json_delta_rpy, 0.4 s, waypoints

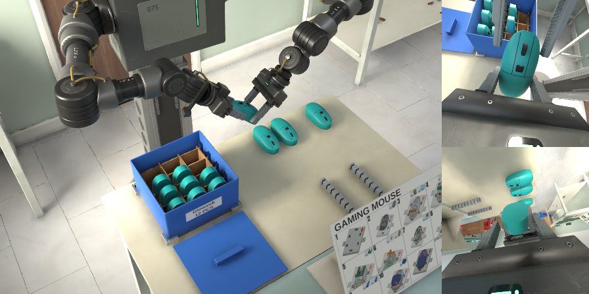R 421 65 1070, -1 71 -70, -100 -1 1, 68. L 420 112 1031, -1 -71 -71, -100 0 0, 60. Base. Camera 1392 -442 2078, -62 29 -73, 44 90 -2

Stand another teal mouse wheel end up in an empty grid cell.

{"right": {"position": {"x": -0.5, "y": 0.8, "z": -2.2}, "rotation": {"roll": 0.1, "pitch": -0.3, "yaw": -0.1}, "grip": 0.26}, "left": {"position": {"x": -0.6, "y": -0.7, "z": 0.3}, "grip": 0.46}}
